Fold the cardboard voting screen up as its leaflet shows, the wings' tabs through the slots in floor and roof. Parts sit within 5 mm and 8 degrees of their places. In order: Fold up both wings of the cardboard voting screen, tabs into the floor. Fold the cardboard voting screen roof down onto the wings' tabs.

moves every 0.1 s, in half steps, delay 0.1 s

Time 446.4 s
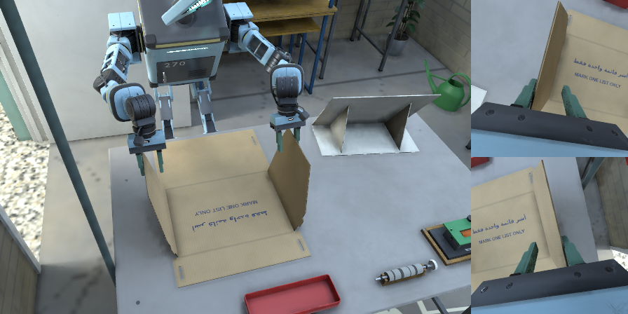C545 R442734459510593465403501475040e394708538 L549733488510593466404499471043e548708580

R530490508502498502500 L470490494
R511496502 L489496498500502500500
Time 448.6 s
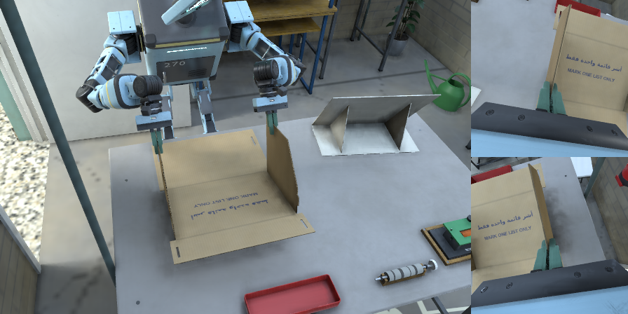C545 R443728476517577439404500473003e373722540 L539727503517577439404500473002e565723594

R482510563468502492500 L482514563467502490500
R482514565470502492500 L481520567470502492500
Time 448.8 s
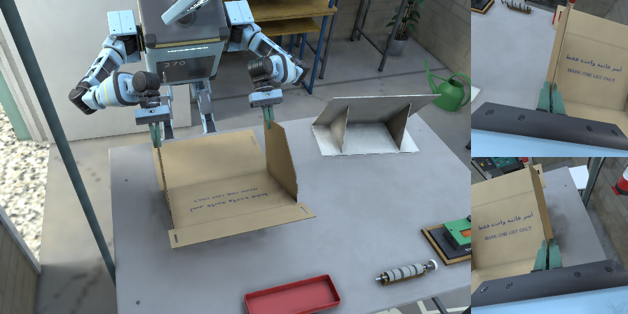C545 R441729483520567429404500473003e364727543 L537727510520567429404500473002e570728600

R479526578481500496500 L477532578481502496500
R477540588494500499500 L475544587493500497500
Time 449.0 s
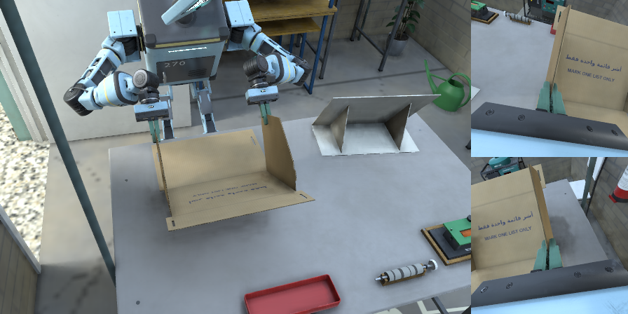C545 R439730493523554419404500473003e355733548 L534729520523554419404500473002e576734610

R477560590507502503500 L473564589509500502500
R478576584519502504500 L476578584519500504500
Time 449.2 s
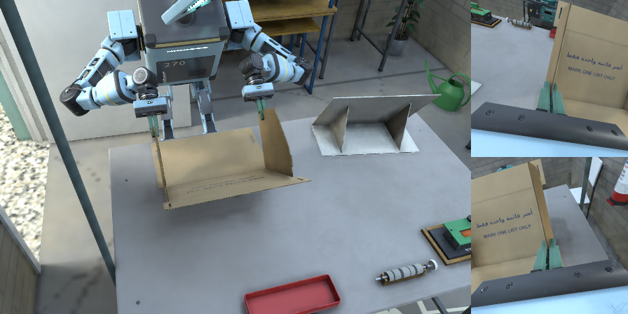C545 R436732501523551417404500473003e352734550 L532731527523550417404500473003e577736613

R481590569525500505500e478522521 L482594571528500507500e508520531
R486600552526500507500 L486604552528500507500
